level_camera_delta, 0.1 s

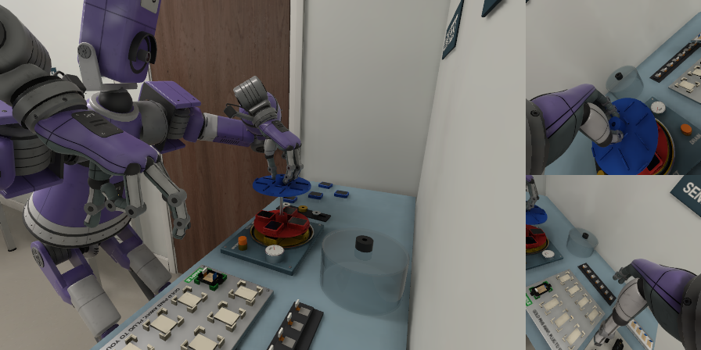R -159 159 307, 0 100 0, 99 0 -15, 96, tips 15 -12 123, 24 105 124, 6 106 125, -10 40 67. L 43 222 658, 0 100 0, -79 0 62, 22, tips 16 -28 124, 24 -65 125, 6 -64 126, -10 -43 56. Base. Camera 1193, -1 31 95, 100 2 0

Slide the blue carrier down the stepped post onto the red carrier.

R500500500t500500500i499500500m500500500r500500500 L499504499499503499485t501482495i499508498m500509496r500500500
